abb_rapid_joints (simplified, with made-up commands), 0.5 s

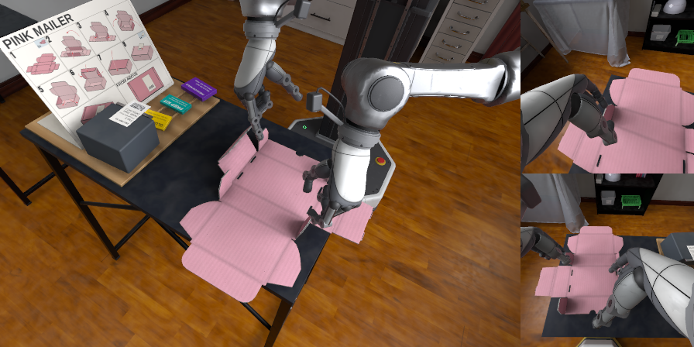R joints 37 29 -46 108 38 -86 93, 605 -39 891, -24 50 -83, 86 -28 -42, 68, tips 9 -6 134, 16 108 135, 6 47 80, -11 44 71. L joints 45 27 -57 85 29 -78 111, 712 93 823, 0 -42 -91, -70 -65 30, 17, tips 16 -28 122, 18 -74 124, 7 -47 80, -11 -43 71. Torso joints 780. Base. Camera 1060 160 1308, -57 -28 -78, -52 85 7
T_ROB_R: MoveAbsJ [37.5,28.6,-46.5,108.3,37.8,-85.7,93.4], v10, fine, tool0;
T_ROB_R: g_MoveTo 67.6;
T_ROB_R: Set_thumb [9.3,-6.3,133.8];
T_ROB_R: Set_index [16.4,108.2,135.2];
T_ROB_R: Set_middle [6.2,46.8,80.1];
T_ROB_R: Set_ring [-11.2,43.8,71.1];
T_ROB_L: MoveAbsJ [45.4,26.9,-57.2,84.7,28.9,-77.8,110.8], v10, fine, tool0;
T_ROB_L: g_MoveTo 16.6;
T_ROB_L: Set_thumb [15.9,-27.7,122.3];
T_ROB_L: Set_index [17.6,-74.3,123.6];
T_ROB_L: Set_middle [6.8,-46.6,79.7];
T_ROB_L: Set_ring [-10.8,-43.1,71.2];
Set_torso [779.9];
Set_base [0.0,0.0,0.0];

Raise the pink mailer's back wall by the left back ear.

T_ROB_R: MoveAbsJ [39.2,30.2,-52.3,100.2,47.7,-71.0,62.8], v150, fine, tool0;
T_ROB_R: g_MoveTo 67.5;
T_ROB_R: Set_thumb [9.5,-5.6,133.8];
T_ROB_R: Set_index [16.5,107.7,135.7];
T_ROB_R: Set_middle [6.2,46.9,80.1];
T_ROB_R: Set_ring [-11.2,43.8,71.2];
T_ROB_L: MoveAbsJ [51.5,15.5,-51.0,66.1,33.8,-96.3,132.7], v150, fine, tool0;
T_ROB_L: g_MoveTo 16.4;
T_ROB_L: Set_thumb [15.5,-28.0,122.2];
T_ROB_L: Set_index [17.1,-74.4,123.9];
T_ROB_L: Set_middle [6.8,-46.6,79.4];
T_ROB_L: Set_ring [-10.8,-43.0,71.2];
Set_base [-0.1,-0.1,0.0];
